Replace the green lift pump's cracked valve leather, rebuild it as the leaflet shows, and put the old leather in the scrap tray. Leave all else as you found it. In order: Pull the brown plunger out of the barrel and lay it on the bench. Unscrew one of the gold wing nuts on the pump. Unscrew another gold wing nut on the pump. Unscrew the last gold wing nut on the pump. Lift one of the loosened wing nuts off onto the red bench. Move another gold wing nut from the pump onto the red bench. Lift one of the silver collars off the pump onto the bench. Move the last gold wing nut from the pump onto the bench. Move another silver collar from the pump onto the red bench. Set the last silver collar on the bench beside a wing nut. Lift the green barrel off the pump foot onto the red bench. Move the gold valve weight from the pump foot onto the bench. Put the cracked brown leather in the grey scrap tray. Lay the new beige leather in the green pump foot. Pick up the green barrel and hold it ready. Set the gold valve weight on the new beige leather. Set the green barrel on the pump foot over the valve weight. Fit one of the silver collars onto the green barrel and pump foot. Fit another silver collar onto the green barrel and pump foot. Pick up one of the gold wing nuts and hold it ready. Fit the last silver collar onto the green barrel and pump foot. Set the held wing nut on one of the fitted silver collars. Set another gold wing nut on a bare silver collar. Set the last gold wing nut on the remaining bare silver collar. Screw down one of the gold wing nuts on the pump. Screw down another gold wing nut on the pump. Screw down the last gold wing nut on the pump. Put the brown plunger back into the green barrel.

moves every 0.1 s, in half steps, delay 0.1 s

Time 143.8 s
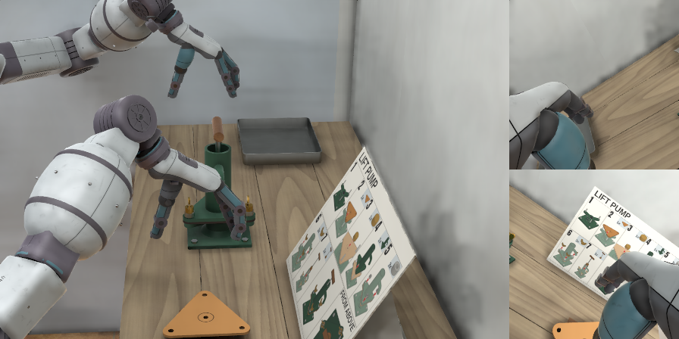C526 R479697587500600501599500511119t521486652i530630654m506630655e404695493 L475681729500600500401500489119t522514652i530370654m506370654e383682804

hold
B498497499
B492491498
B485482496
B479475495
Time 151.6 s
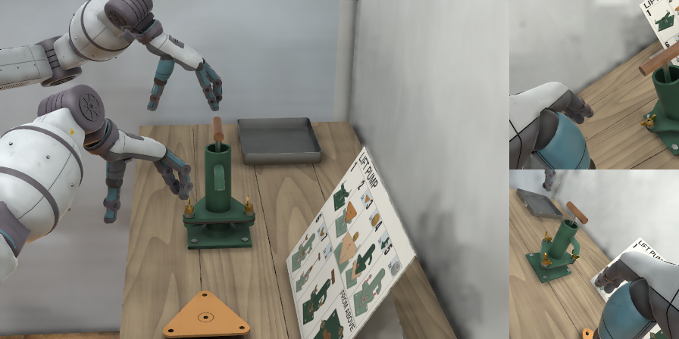C526 R455687595507600505582491557119t521486652i530630654m506630654e395669471 L465681707500600500400500491119t522514652i530370654m506370654e375682784

hold
hold
Rt502501500i500501500
Rt529519503i501511495m500506499
Rt564554493i503523488m500521496
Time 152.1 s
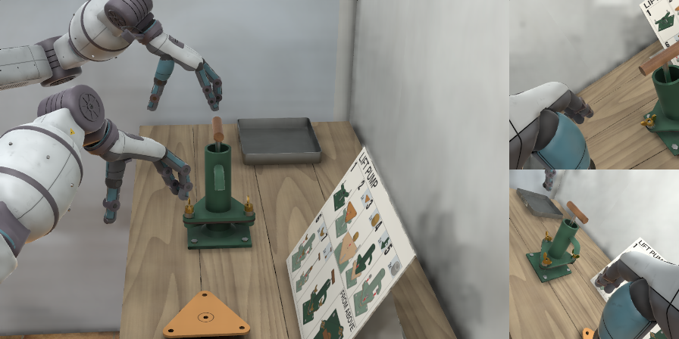C526 R455688594507600505582491557119t528490653i530631653m506631654e395669471 L465681707500600500400500491119t522514652i530370654m506370654e375682784

Rt572589470i506541473m500537488
Rt538608446i507541468m501547477
Rt490593446i505525479m501532482
Rt472556466m500517487
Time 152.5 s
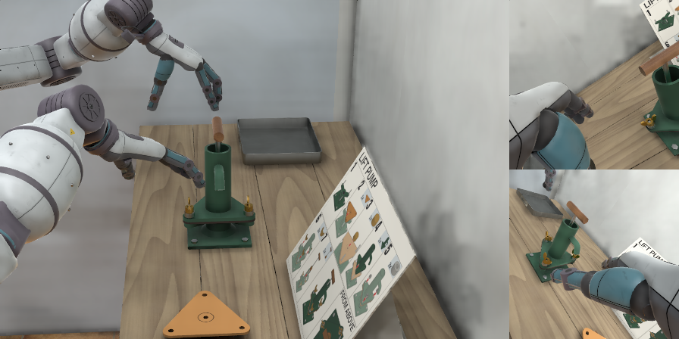C526 R455688595507600505582491557052t597604606i537671627m506681635e395669471 L465681707500600500400500491119t522514652i530370654m506370654e375682784

Rt482519489i501504495m500508492
Rt492501503i501498502m500488509
Rt494489515i503489509m500423526
Rt484481520i503474518m501372492
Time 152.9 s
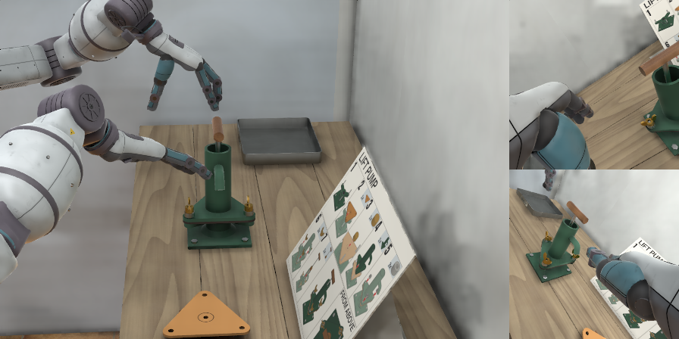C526 R455688594507600505582491557023t574621600i538666632m506663646e395669471 L465681707500600500400500491119t522514652i530370654m506370654e375682784

Rt473476517i502471517m501386440
Rt475483509i501480510m501441431
Rt483494501
Rt494497501m500499490
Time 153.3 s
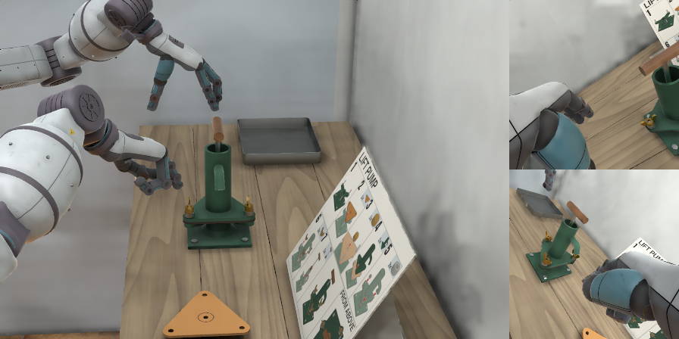C526 R455688594507600505582491557000t546599616i540637649m507549588e395669471 L465681707500600500400500491119t522514652i530370654m506370654e375682784

Rt499496502i500499500m500501493
R501500503t500496501 L502498496t500498501i500502501m500502500
R498506513t500497500 L508496488t500495501i500506501m500506500
R496516525 L517492475t500492501i500509501m500509500
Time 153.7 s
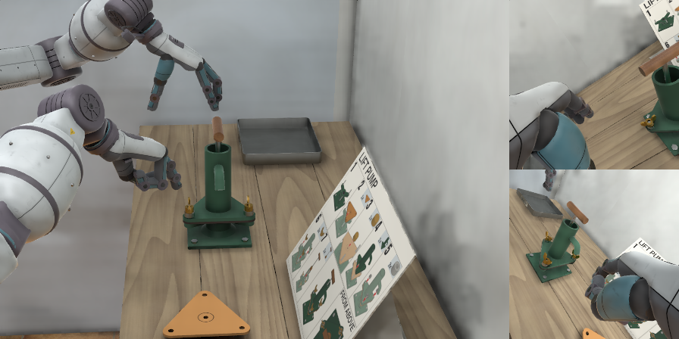C526 R455688595507600505582491557000t544596617i540636649m507550581e396669472 L465681707500600500400500491118t522511653i530373654m506372654e377683783

R496528540 L529488459t500490501i500510500m500511500
R495536555 L539484444t500489500i500509500m500511500
R491542567 L548480430t500489500i500509500m500511500
R490546573 L551476425t500489500i500510500m500511500e584482443
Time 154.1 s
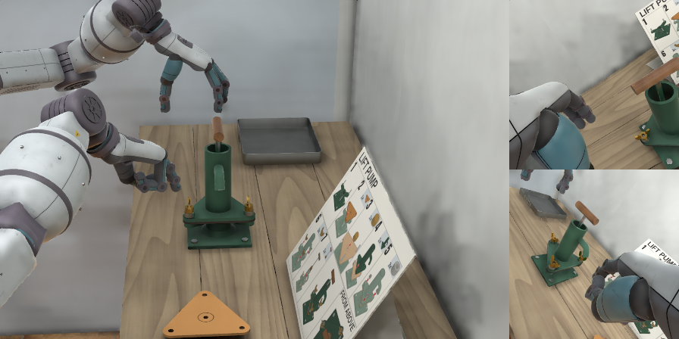C526 R453695606507600505582491557000t544596617i540636649m507550581e405674479 L473677696500600499400500491092t522498653i530386655m506386654e391683774

R489548575 L552476423t500489500i500511500m500511500e573458451
R490544575502500501500 L547476423t500489500i500511500m500511500e570456448
R490540569e550528556 L542476420t500490500i500511500m500511500e564450452
R493536559e540522549 L536478419501502498500t500490500i500510500m500510500e558452451
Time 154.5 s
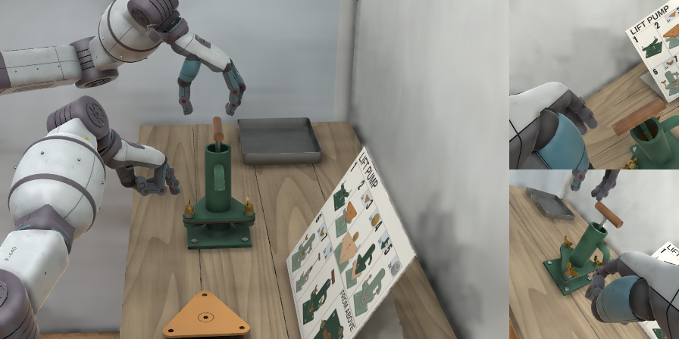C526 R451704621506600505582492556000t544596617i540636649m507550581e417681491 L483673679499600500400499491065t522485653i530400655m506400655e406675763

R495526542 L525476423t500492500i500505500m500505500e551460452
R494516526 L512482430t500498500i500504500m500504500e540462460
R496508512 L505486449t500498500e522460478
L502490470t500498500i500504500e511472487
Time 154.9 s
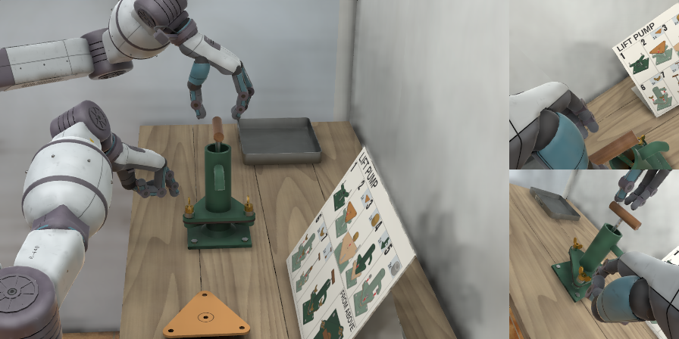C526 R450708628507600505582492557000t544596617i540636649m507550581e421684497 L487669665500600500400500492052t522479653i530406655m506406654e415666755

L500496487t499501500i500501500
Lt500499500
L502502501i500499500
Lt500499500
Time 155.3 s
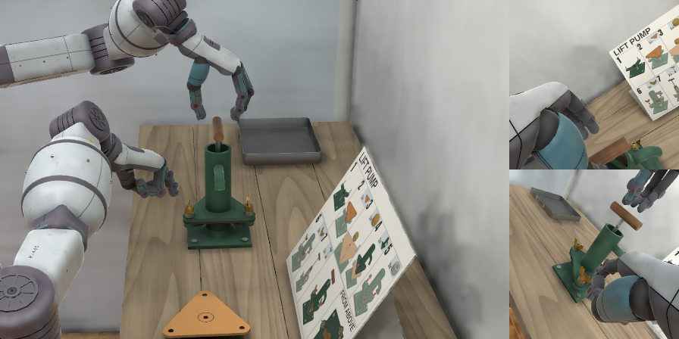C526 R450708628507600505582491557000t544596617i540636649m507550581e421684497 L487668664500600500400500492050t522478653i530407655m506407654e415664754

hold
Lt500499500i500502500m500501500
R502506510 L498504499t500496500i500505500m500504500
R505514522 L499510497t500495500i500506500m500505500
R508528533 L502520496t500495500i500506500m500505500
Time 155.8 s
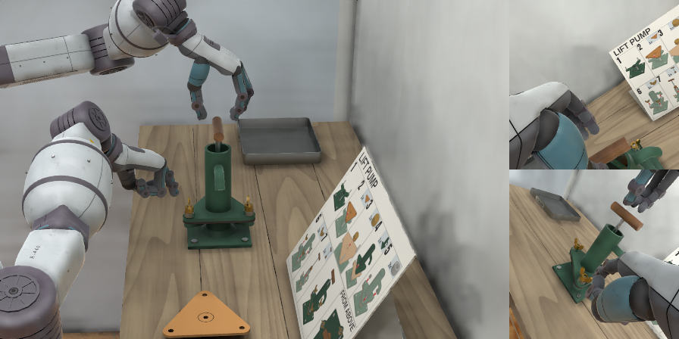C526 R451710630507600505582491556000t544596617i540636649m507550581e422685499 L486669663500600500400500492043t522475653i530412655m506410654e415665754

R508540538 L502528496t500495500i500506500m500505500
R507546526 L500534496t500496500i500506500m500505500
R505544507 L500532496t500496500i500506500m500505500
R505530494 L501526498t500495500i500506500m500505500
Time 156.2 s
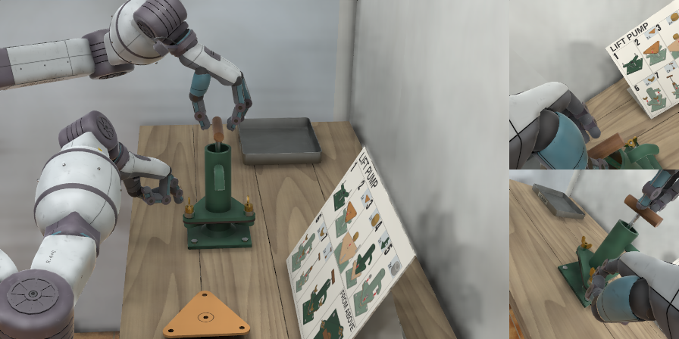C526 R452718635507600505582492557000t544596617i540636649m507550581e424691503 L487675663500600500400500492032t522470654i530419655m506416654e415669755

R504520488 L500516500t499495500i500506500m500505500
R508510488 L498508499t499495500i500506500m500505500
R512504488 Lt500495500i500506500m500505500
R517500488498500499500 L500500500t500495500i500506500m500505500
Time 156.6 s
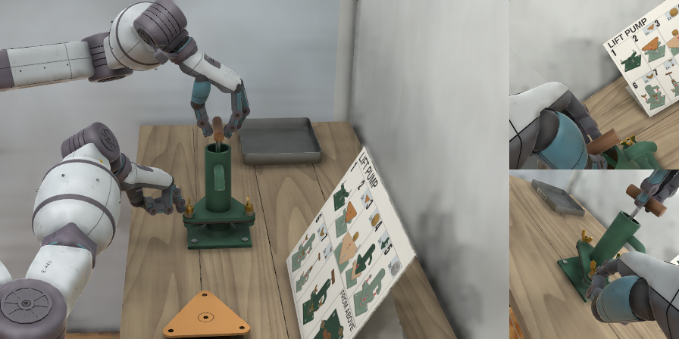C526 R454721633507600505582491557000t544596617i540636649m507550581e422692501 L487677662500600500400500492020t521464654i530425655m506423655e414670755

R520500492 Lt500499500i500501500m500505500
R521500495e501492494 Li500501499m500505500
R521500497 Lt500495499i500505499m500501500e498494504
R521498499i499502500 Lt501488497i500509498m500501499
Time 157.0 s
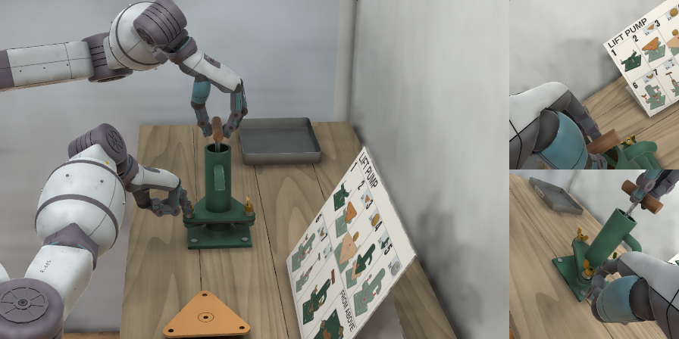C526 R458721631507600504582492557000t544596617i541635650m507550581e422691500 L487678662500600500400500492018t521465654i530427655m506427655e414670755

R521498504 Lt502482495i500512496m500502498
R521500508i499503499 Lt502480494i500514495m500505497
R522500513
R518500527 L500496500
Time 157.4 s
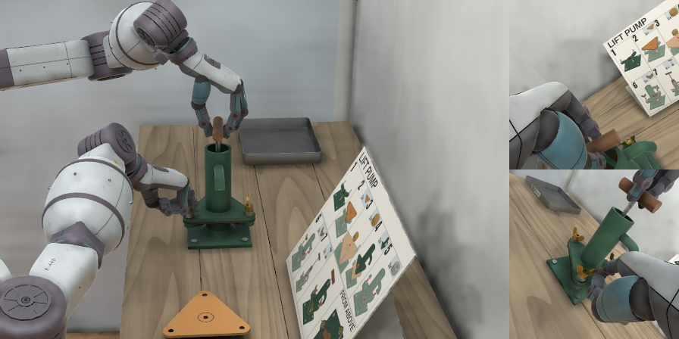C526 R462721633507600504582492557000t544596617i540635650m507550581e423691501 L487678662500600500400500492015t521462653i531428655m506426654e414669755

R513500542i500503499 L500488500
R495500547 L500476500
R476500544 L500462500
R457500528i502501499e515504523 L500446500
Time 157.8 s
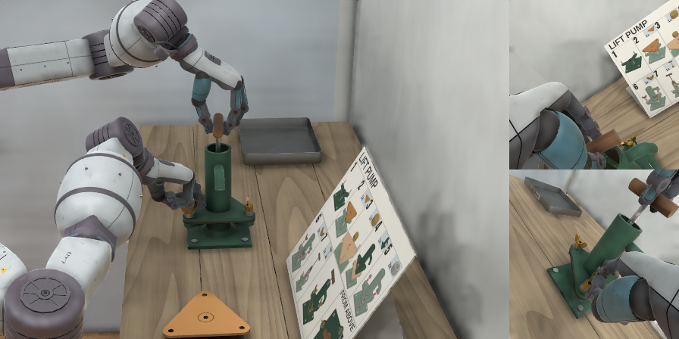C526 R462721641507600504582492556000t544596617i538637650m507550581e428693510 L487674662500600500400500492015t521462653i531428655m506426654e415667754

R449498508e504500504 L500434500
R452498485e489498481 L498426499e507440495
R461500465i502498501e476498463 L498420499e501422498
R481500453e469494451 L498416499e496412500
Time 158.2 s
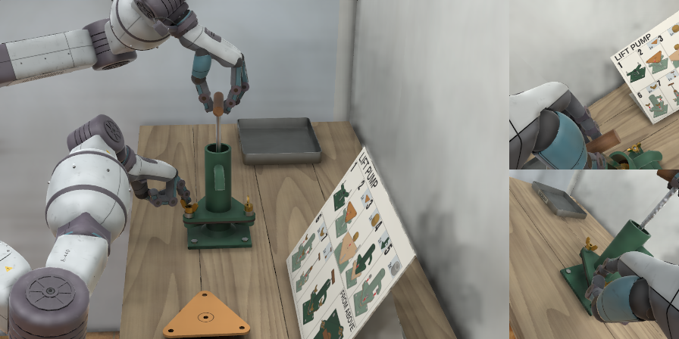C526 R453721640508600505582491556000t544596617i541640648m507550581e427692507 L487659663500600500400500492015t521462653i531428655m506426654e416656753

R501500449i500496502e466490447 L498416499e495416497
R526498457i498495502 L502416501e498430490
R544498470 L502418501t503482495e500436487
R553500493i497498501 L501432507e488436496
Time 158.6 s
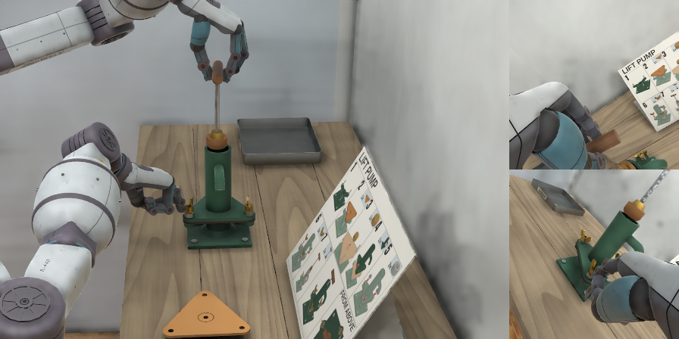C526 R456721631507600505582491557000t544596617i542634650m507550581e421690499 L487642662500600500400500492015t521462653i531428655m506426654e416641752

R553500515i497500500 L498450521e480448508
R535502537 L492484543e474484525
R520496550i499503499 L489508562
R493500550i500504499 L487540581
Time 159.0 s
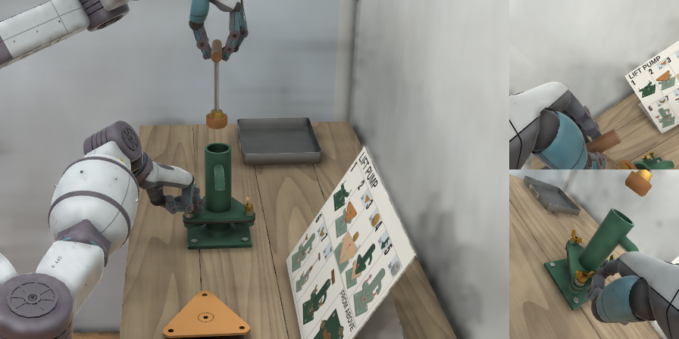C526 R464721637507600505582492557000t544596617i538633651m507550581e426691506 L485637670500600500400500492015t521462653i531428655m506426654e410636757

R473498545i501504499 L485554589
R455498527i502503499 L483560592e433544572
R448498506i503502499 L481562591
R451498482 L480562590499498502500
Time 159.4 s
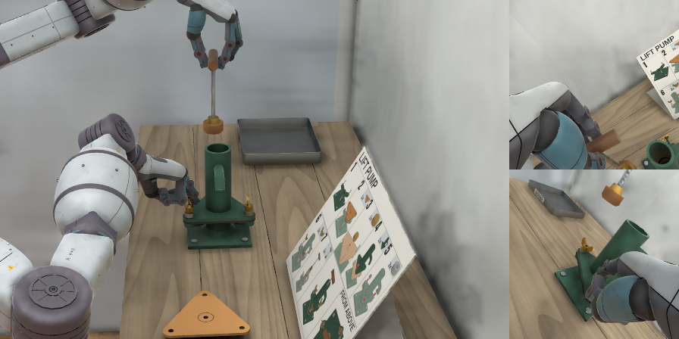C526 R455720642508600504582491556000t544596617i540639648m507550581e429693511 L482652691501600500400501492015t521462653i531428655m506426654e397646771

R461500465e478494462 L481562591
R484500452i501497501e469488449 L483562592
R505500449i500496501e466488447 L481564591
R528500458i499496501e471490459 L481564591e423540547
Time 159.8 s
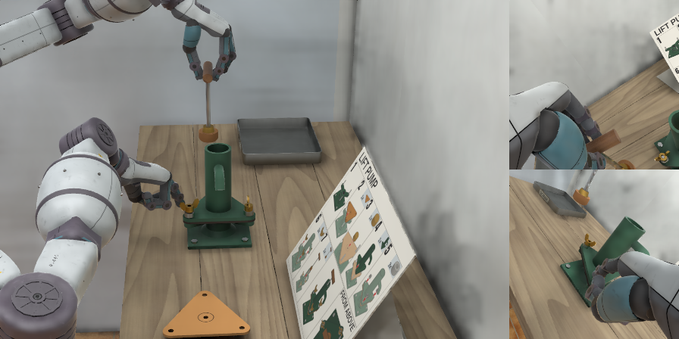C526 R453720634508600505582491557000t544596617i543638649m507550581e423691502 L479663708500600500400500492015t521462653i531428655m506426654e381655783

R545500473i498496501e485490477 L484562590t504482495e421536543
R552500494i497498501e503494499 L485564593
R552500517i497499501e518500518 L485564593
R535500537i498502500 L483564588
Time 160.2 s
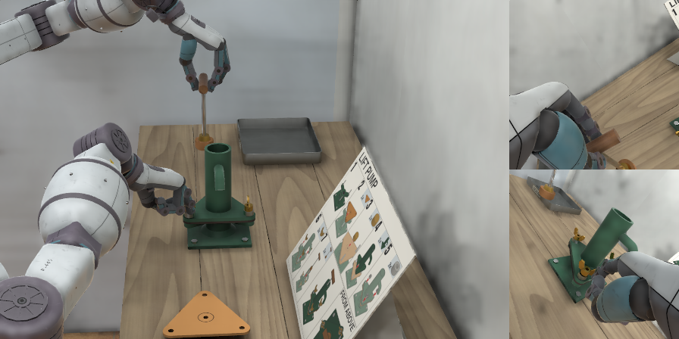C526 R462720632507600505582492557000t544596617i540632651m507550581e423690501 L475677727500600500400500492015t522462653i531428655m506426654e363661791

R515500550 L485562580
R491500549i500504499 L487558563
R471500541 L492556543
R454498524i502504499 L496552522
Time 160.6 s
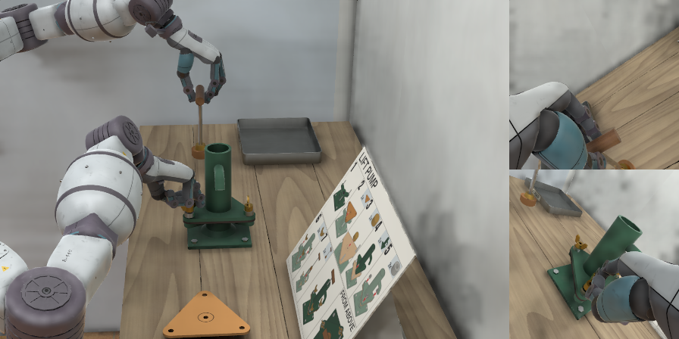C526 R462720642507600504582492556000t544596617i538635650m507550581e429692510 L473690740500600500400500491015t522462653i531428655m506426654e351664795

R449498504i503502499e500500500 L496548507
R453500481i503501499e487496478 L497536501
R463500462i502500500e476494459 L498526499
R484500452i501497501e469496451 L499516497
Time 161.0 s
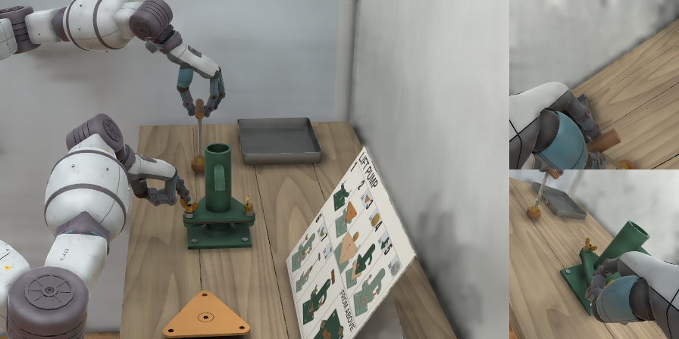C526 R453720639508600505582491556000t544596617i542641648m507550581e427692507 L472698742500600500400500491015t522462653i531428655m506426654e348665795

R507500450i500495502e467492450 L499510497
R529500459i499495502e473488460
R547500472i497496501e485490477 L500502500
R553500497e504496502
